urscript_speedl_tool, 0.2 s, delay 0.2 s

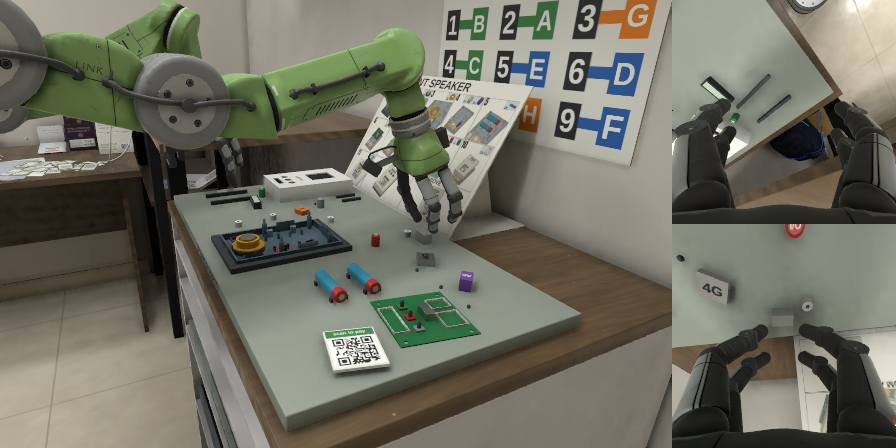R 165 258 704, 32 94 12, -34 0 94, 34, tips 18 -25 147, 18 25 147, -18 25 147, -18 -25 147. L -266 219 907, 6 98 18, -95 0 32, 117, tips 18 65 147, 18 -68 147, -18 -68 147, -18 68 147. Base. Camera 1184, 0 36 93, 100 -1 0

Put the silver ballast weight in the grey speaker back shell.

speedl(in_tool([0.008, -0.001, 0.024, 0.00, 0.00, 0.00]), a=5) # right
rq_move(214) # right
set_thumb([0.000, 0.016, 0.000]) # right
set_index([0.000, -0.011, 0.000]) # right
set_middle([0.000, -0.011, 0.000]) # right
set_ring([0.000, 0.014, 0.000]) # right
speedl(in_tool([0.000, 0.000, 0.000, 0.00, 0.00, 0.00]), a=5) # left
rq_move(72) # left
set_thumb([0.000, -0.015, 0.002]) # left
set_index([0.000, 0.041, 0.003]) # left
set_middle([0.000, 0.037, 0.003]) # left
set_ring([0.000, -0.042, 0.003]) # left
set_base([0.000, 0.000, 0.00])
